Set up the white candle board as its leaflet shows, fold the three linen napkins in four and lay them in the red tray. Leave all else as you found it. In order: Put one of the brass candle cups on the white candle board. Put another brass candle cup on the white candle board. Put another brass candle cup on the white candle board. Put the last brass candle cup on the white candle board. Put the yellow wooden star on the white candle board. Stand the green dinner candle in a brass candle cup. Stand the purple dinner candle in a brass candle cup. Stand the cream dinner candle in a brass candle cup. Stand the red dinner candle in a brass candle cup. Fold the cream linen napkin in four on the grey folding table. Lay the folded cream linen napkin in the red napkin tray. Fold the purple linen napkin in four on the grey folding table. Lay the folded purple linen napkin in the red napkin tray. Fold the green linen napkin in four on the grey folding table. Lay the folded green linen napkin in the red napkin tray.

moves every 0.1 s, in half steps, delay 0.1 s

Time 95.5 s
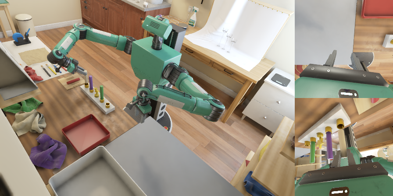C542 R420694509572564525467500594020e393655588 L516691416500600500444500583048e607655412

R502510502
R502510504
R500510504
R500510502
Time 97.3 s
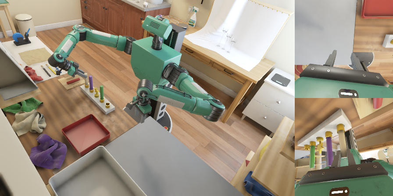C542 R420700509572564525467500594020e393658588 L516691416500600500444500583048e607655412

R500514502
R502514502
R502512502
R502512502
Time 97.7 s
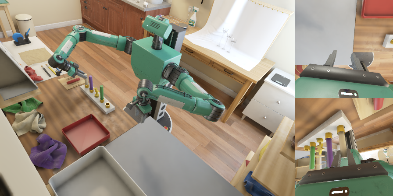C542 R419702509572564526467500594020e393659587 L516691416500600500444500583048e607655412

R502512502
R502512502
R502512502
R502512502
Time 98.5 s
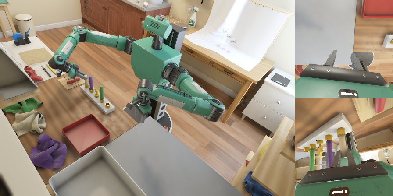C542 R419704509572564526467500594020e392660587 L516691416500600500444500583048e607655412

R502512502
R502512502
R502512502
R502512502
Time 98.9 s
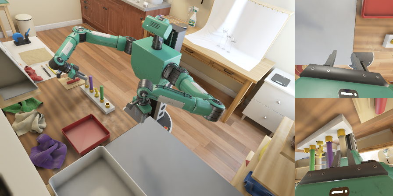C542 R419705509572564526467500594020e392661587 L516691416500600500444500583048e607655412

R502512502
R502514502
R502516502
hold
R502518502
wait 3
R502514502
R502510502500500502516
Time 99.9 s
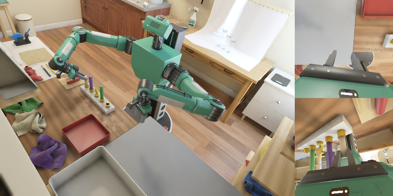C542 R419706509573564526466500594020e392661587 L516691416500600500444500583048e607655412

R502508502
hold
hold
hold
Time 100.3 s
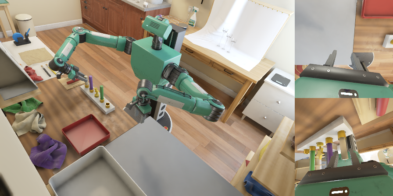C542 R419707509572564526466500594036e392662587 L516691416500600500444500583048e607655412

hold
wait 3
R502500504
hold
hold
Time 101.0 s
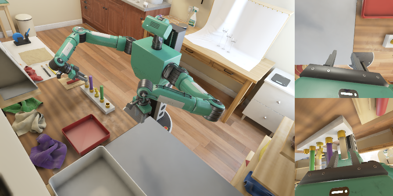C542 R420707509572564526466500594036e392662587 L516691416500600500444500583048e607655412

hold
R490484497
R479468492
R465452489
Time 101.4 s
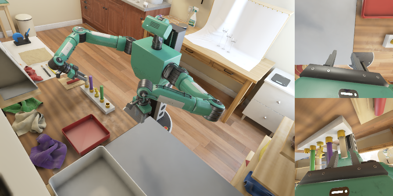C542 R418705509572564526466500594036e392661587 L516691416500600500444500583048e607655412

R455442489
R458456493495496510500e507474482
R466480501489490519497e505474490
R469494508486488525500e504478504
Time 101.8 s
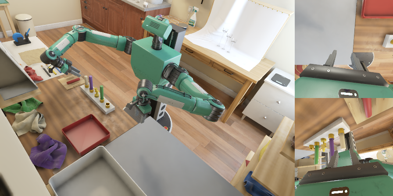C542 R409695506568568525464501593035e393657584 L516691416500600500444500583048e607655412

R469502508486488527500
R469504508486486529500
R471504510486486529500
R473504512486488527500
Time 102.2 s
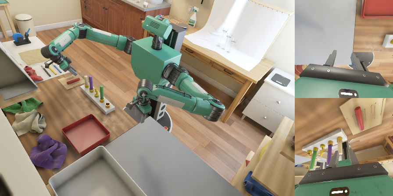C542 R401696508547585523453502589033e394652587 L516691416500600500444500583048e607655412

R475506514486488527497
R479508516486486527500
R483510519484486529500
R487510519482490527500e503492544
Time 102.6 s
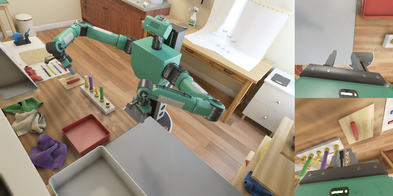C542 R396697511529594518445501584030e394651592 L516691416500600500444500583048e607655412

R491510519482492525500
R493508519480494527500
R495510520478496526500
R496510522478494524500
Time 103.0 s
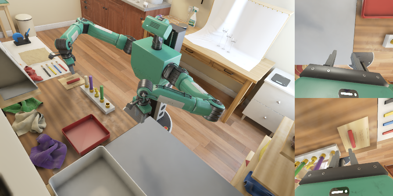C542 R394700515508600505441501580030e395650604 L516691416500600500444500583048e607655412

R498512522480494525500
R500512522480496525500
R502512524478496524500
R504512526478494524500
